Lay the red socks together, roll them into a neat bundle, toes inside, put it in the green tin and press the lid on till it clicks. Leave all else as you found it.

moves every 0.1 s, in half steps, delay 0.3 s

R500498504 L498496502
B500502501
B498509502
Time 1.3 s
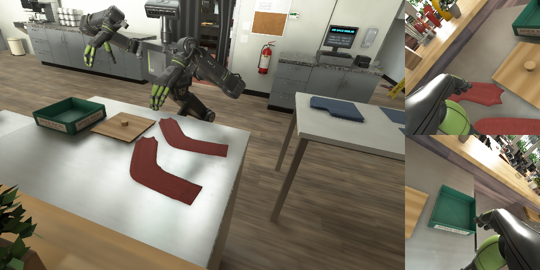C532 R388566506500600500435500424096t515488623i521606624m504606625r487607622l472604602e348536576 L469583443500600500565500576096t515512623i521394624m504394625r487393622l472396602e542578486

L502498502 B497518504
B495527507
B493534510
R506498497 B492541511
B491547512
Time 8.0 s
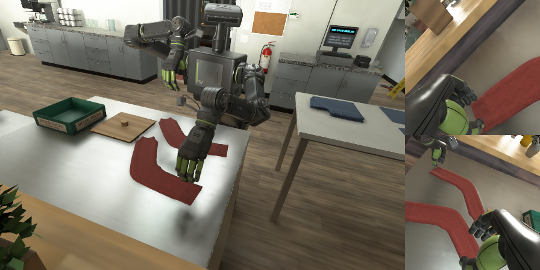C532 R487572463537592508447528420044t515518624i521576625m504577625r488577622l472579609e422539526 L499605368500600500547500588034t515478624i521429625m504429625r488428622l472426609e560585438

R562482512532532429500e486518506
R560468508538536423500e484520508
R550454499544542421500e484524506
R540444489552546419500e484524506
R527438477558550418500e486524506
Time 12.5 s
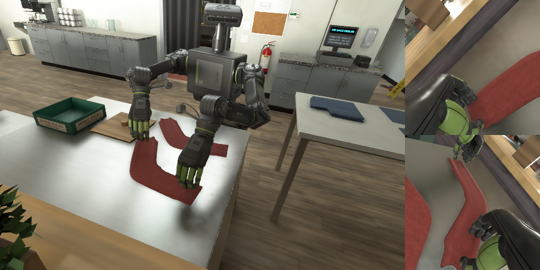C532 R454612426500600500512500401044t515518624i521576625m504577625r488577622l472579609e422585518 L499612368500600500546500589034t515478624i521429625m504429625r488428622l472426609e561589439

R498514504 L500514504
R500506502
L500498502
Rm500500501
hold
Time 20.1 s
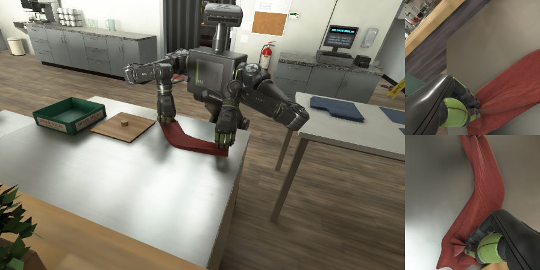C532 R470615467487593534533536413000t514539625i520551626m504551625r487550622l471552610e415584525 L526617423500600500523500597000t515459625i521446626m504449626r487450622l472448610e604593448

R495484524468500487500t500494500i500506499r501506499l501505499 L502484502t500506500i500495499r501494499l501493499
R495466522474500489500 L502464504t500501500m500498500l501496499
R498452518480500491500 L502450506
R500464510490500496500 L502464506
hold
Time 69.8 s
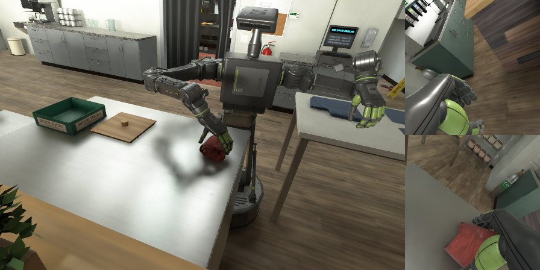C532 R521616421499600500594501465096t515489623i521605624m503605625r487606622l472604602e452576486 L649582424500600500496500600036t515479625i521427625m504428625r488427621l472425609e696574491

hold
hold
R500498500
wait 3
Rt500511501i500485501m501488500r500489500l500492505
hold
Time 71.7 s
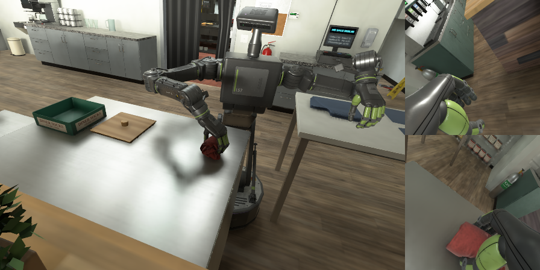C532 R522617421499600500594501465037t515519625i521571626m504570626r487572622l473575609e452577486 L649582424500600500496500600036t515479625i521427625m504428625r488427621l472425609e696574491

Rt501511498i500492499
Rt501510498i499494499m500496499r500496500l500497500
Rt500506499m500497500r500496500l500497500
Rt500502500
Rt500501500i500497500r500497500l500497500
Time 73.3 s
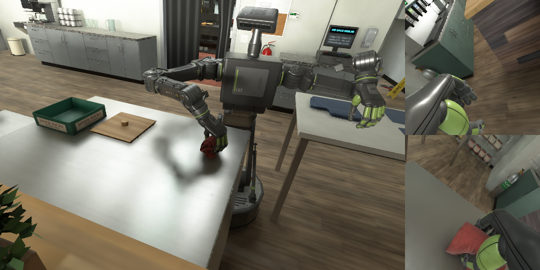C532 R522617421499600500594501465023t515524624i521561625m504563625r487558622l472559609e452577486 L649582424500600500496500600036t515479625i521427625m504428625r488427621l472425609e696574491

R498456501r500498500
R490436498500504500500
R478414495500510500500e497458504 Le499500498
R463406491500518500500e494450510
R450412488500524500500
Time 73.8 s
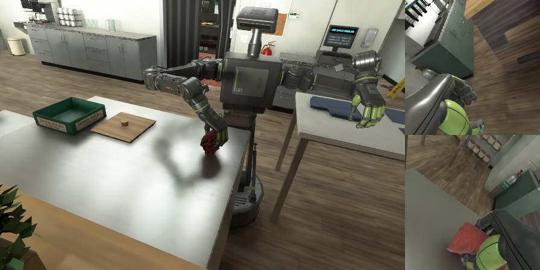C532 R521607420499600500593501464023t515524625i521561625m504562625r487557622l472558609e452573485 L649582424500600500496500600036t515479625i521427625m504428625r488427621l472425609e696574491

R435422484500532500500
R418438481500538500500
R406458478500544500500
R400474477498548501500
R398486476498548501500
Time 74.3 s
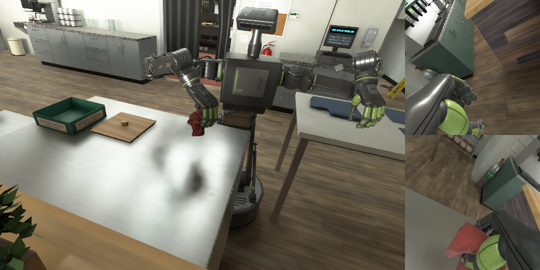C532 R506585416500600500581500441023t515524625i521561625m504562625r487556622l472558609e449563490 L649582424500600500496500600036t515479625i521427625m504428625r488427621l472425609e696575490

R397494474500548500500e486490527
R397498474501550502500
R398498476499550503500
R398498476499548503500
R396498476498550501500
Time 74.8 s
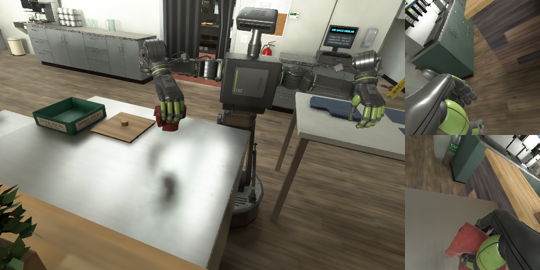C532 R480581410501600501550500413023t515524625i521561625m504562625r487556622l472558609e446561496 L649582424500600500496500600036t515479625i521427625m504428625r488427621l472425609e696575490

R398498476498550501500
R397498474499548503500
R422498480499538503500
R465498492e504490494
R496496500501504502500
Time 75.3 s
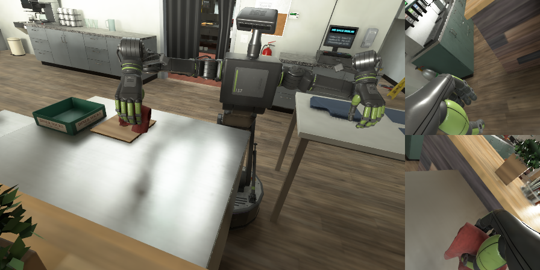C532 R448581401500600500501500400022t515524625i521561625m504562625r487556622l472558609e445560497 L649582424500600500496500600036t515479625i521427625m504428625r488427621l472425609e696575490

Rm500499500l501499500
hold
hold
Rt500503500
Ri500498500
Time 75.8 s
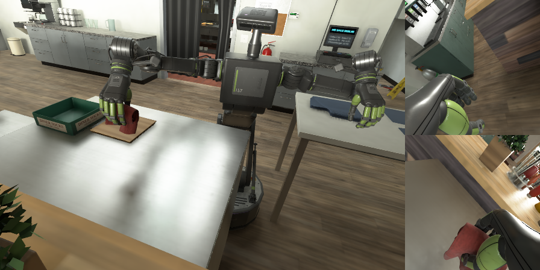C532 R444581400500600501492501400022t515524625i521561625m504562625r487556622l473557609e446559496 L649582424500600500496500600036t515479625i521427625m504428625r488427621l472425609e696575491

hold
Rm500499500r501498500l500499500
Rt500504499i500497499
hold
Rm500499500l500499500
Ri500498500
hold
Rt501503500
Rm500499500
Rr500498500
Rt501504500l500499500
Ri500497500m500499500
Rr500498499
Rt501505499m500498500l500499500
Ri500496499r500497499
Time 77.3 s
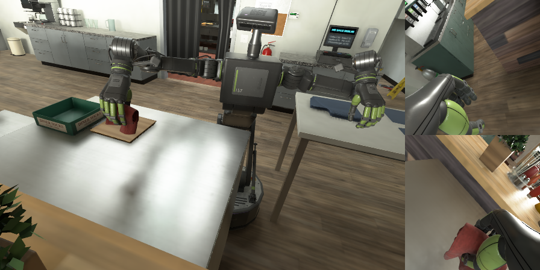C532 R444581400500600501492501400020t515525625i521560626m504560626r488554622l472555609e446559496 L649582424500600500496500600036t515479625i521427625m504428625r488427621l472425609e696575491

Rt501506499m500498500l500499500
Rl500499500
hold
hold
Rm500498499
Rl500499500
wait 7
B500496497
B499486490
B497473480
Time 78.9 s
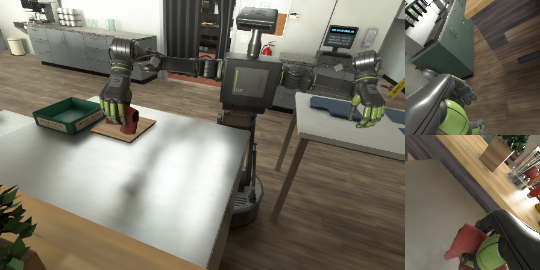C532 R444581400500600501492501400018t515526625i521558626m504558625r487553622l472553610e446559496 L649582424500600500496500600036t515479625i521427625m504428625r488427621l472425609e696575491

B496461471
B495452464
B494446460
B493443458
B493444459
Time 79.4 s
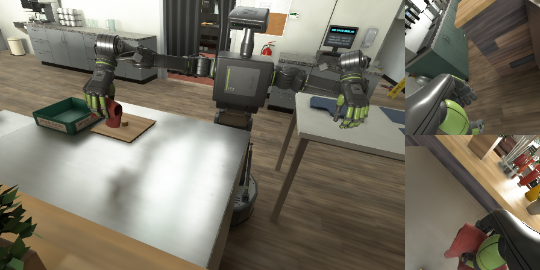C532 R417581415500600501484501401018t515526625i521558626m504558625r487553622l472553610e427559511 L623582421500600500505500600036t515479625i521427625m504428625r488427621l472425609e676575483

B494450463
B495458468
B496467475
B498480484
B500493494
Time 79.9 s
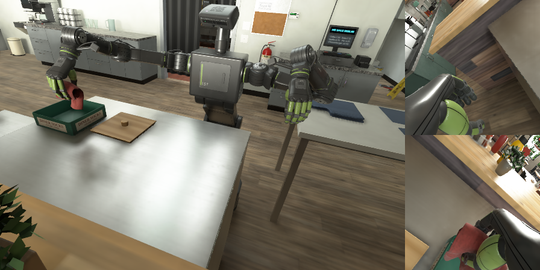C532 R372582448500600500470500405017t515526625i521558626m504558625r487553622l472553610e397559540 L577582424500600500519500598036t515479625i521427625m504428625r488427621l472425609e639575477

hold
hold
hold
hold
hold
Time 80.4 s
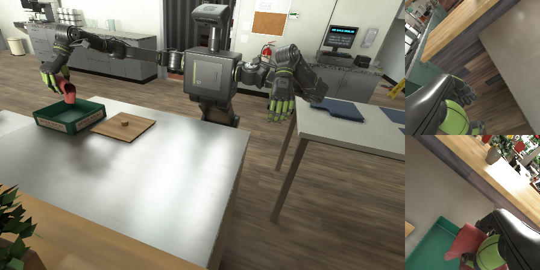C532 R366581453500600501467501406017t515526625i521558626m504558625r487553622l472553610e392558545 L570582424500600500522500598036t515479625i521427625m504428625r488427621l472425609e633574477

hold
hold
hold
hold
hold
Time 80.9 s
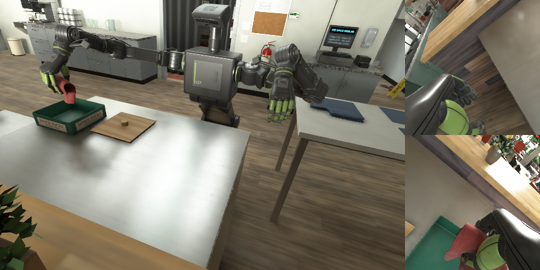C532 R365581454500600501467501406017t515526625i521558626m504558625r487553622l472553610e392559546 L569582424500600500522500598036t515479625i521427625m504428625r488427621l472425609e632575476

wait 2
R500504503
R497534500
R493566498
R492582499
R491580502
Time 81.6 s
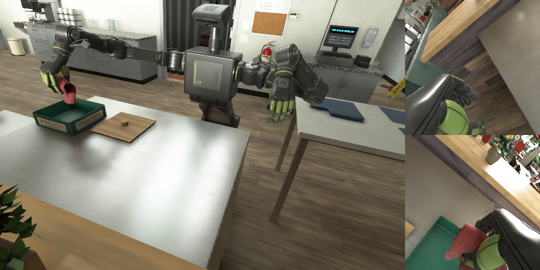C532 R366582454500600501467501406017t515526625i521558626m504558625r487553622l472553610e392559546 L570582424500600500522500598036t515479625i521427625m504428625r488427621l472425609e632575476

R500570516497502500500
R509558526
R512548529500500500500
R511542525
R507536520e499506524
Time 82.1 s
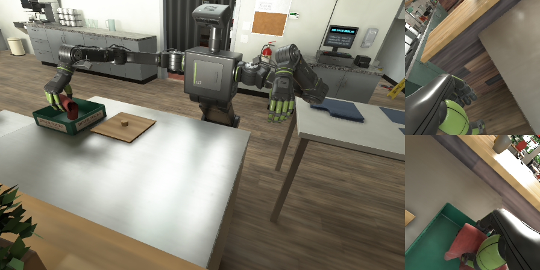C532 R364602454500600500467500406017t515526625i521558626m504558625r487553622l472553610e390568550 L570582424500600500522500598036t515479625i521427625m504428625r488427621l472425609e632575476

R506530516e497502518
R505514509
hold
hold
R500498503
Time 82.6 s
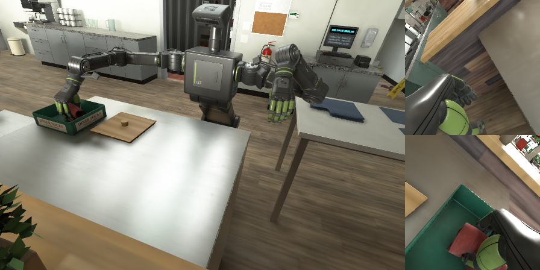C532 R366614460500600500467500406017t515526625i521558626m504558625r487553622l472553610e389571558 L570582424500600500522500598036t515479625i521427625m504428625r488427621l472425609e632574476

hold
Rm500499500
Rt500499500i500505501m500507501r499508502l498509502
Rt500485501i500522502m500518502r499525503l497523502
Rt500474500i500532500m500530501r500537500l499534499
Rt500474499i499527499m500530499r501529499l502533496
Rt500484498i500518497l503519496
Rt500494499i500508498r501510498l503508497
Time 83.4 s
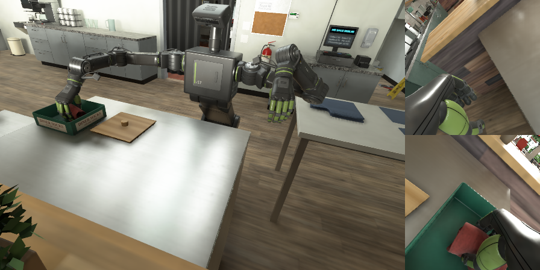C532 R366615460500600500467500406028t515522625i521565627m504565627r486562624l470562612e389571558 L570582424500600500522500598036t515479625i521427625m504428625r488427621l472425609e632574476

Rl501504498
hold
R501496502t500501500
R501492502
R501480502
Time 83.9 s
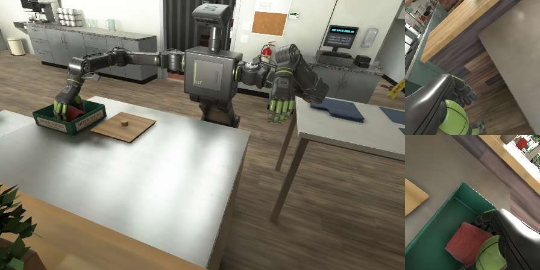C532 R366615460500600500467500406082t515498625i521595625m504595626r488595622l473595607e389571558 L570582424500600500522500598036t515479625i521427625m504428625r488427621l472425609e632574476

R503464503
R501450504
R501440504
R503432503
R503428503
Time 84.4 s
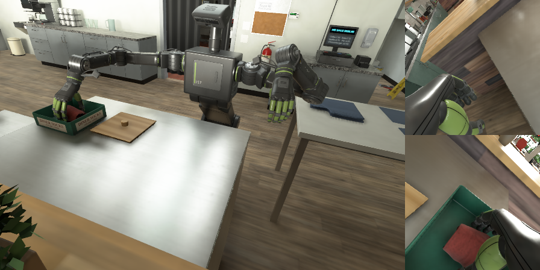C532 R366611461500600500466500406082t515499625i521595625m504595626r488596621l472596606e389570558 L570582424500600500522500598036t515479625i521427625m504428625r488427621l472425609e632574476

R503452503
R503480503
R500496503
hold
hold
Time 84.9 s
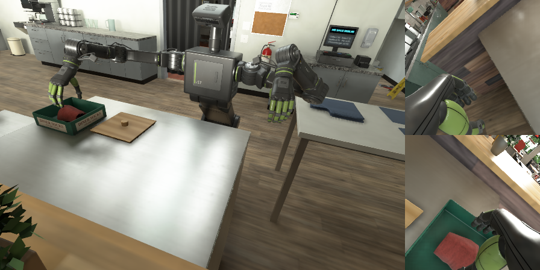C532 R366595461500600500467500406082t515499625i521595625m504595626r488596621l472596606e389566557 L570582424500600500522500598036t515479625i521427625m504428625r488427621l472425609e632574476

hold
R541500496t500502500i500497500m500498500r500497500l500496502
R584502491t500511500i500487500m500488500r500488500l500489503e500496506
R602502490t500511500r500488500e500492500
R599500490500502500500t500510500i500494500m500495500r500495500e502492493
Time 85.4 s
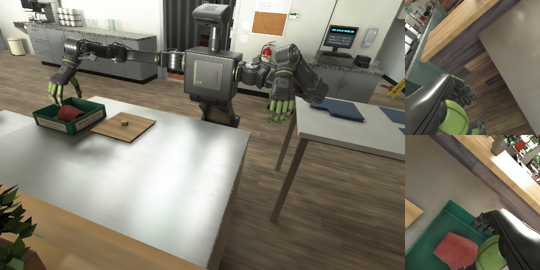C532 R367595461500600500466500406081t515499625i521595625m504595626r488596621l472596606e389566557 L570582424500600500522500598036t515479625i521427625m504428625r488427621l472425609e632574476

R596502489t500503500i500497500m500497500r500496500l500498500
R594504491500500497500t500499500m500499500
R596504489500500497500t501506500i500494500m500496499
R596510489t500501500i500499500m500498500
R594520491t500508499i500496500m500497499
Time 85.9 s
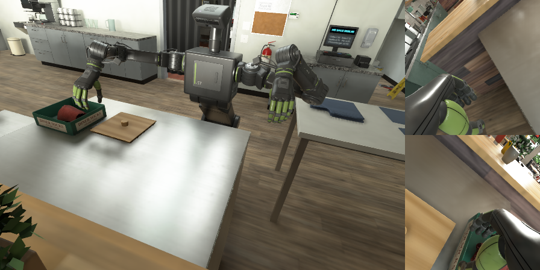C532 R396596458500600500466500406058t515510625i521583625m504584626r488584622l472585609e390564555 L570582424500600500522500598036t515479625i521427625m504428625r488427621l472425609e632575476

R587528492t500498500i500503500m500501500
R569534494t500498500m500501500
R549534495i500503500e506500476
R523522499e504502486
R507506502e500504497
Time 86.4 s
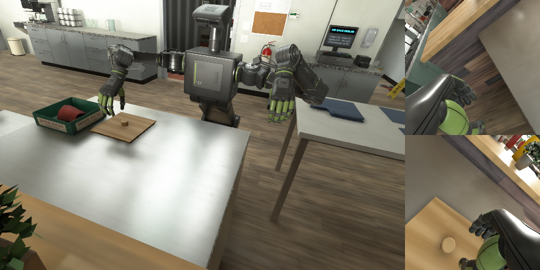C532 R419602455500600500466501406052t515514624i521580625m504582625r488583622l472585609e391565547 L570582424500600500522500598036t515479625i521427625m504428625r488427621l472425609e632575476

hold
hold
R498510501t500505500i500495500m500495500r500495500l500494500
R501526502
R501532502t500505500i500495500m500495500r500495500l500495500
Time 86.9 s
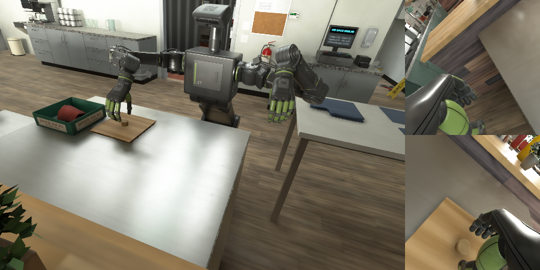C532 R424606454501600501466501406056t515512625i521582625m504582625r488583622l472585609e392566544 L570582424500600500522500598036t515479625i521427625m504428625r488427621l472425609e632575476

R501528502t500504500i500495500m500495500r500495500l500494500
R501522502t500504500i500495500m500495500r500495500l500494500
R501516502t500504500i500495500m500495500r500495500l500494500
Rt500504500i500495500m500495500r500495500l500495500
R500500503t500505500i500495500m500495500r500495500l500495500
